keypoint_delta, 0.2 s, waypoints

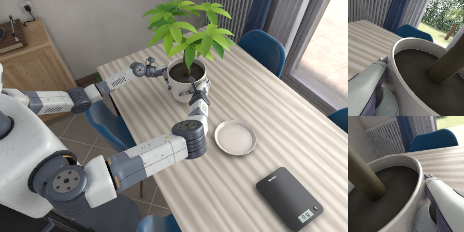R 44 848 822, -53 55 65, 78 2 62, 96, tips 9 -34 108, 15 132 105, 2 127 112, -13 121 113, -28 117 92. L -22 849 872, 74 55 -39, -45 -2 -89, 96, tips 11 34 109, 16 -134 103, 2 -130 110, -13 -123 111, -28 -118 92. Base. Camera 979, -4 80 60, 100 5 0

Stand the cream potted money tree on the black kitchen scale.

R478489513501507490495502498t506504503i505492506m502496502l500500500 L516488484490510500498504496t504497502i505507506m502504502r500500500l500499499 B499497498
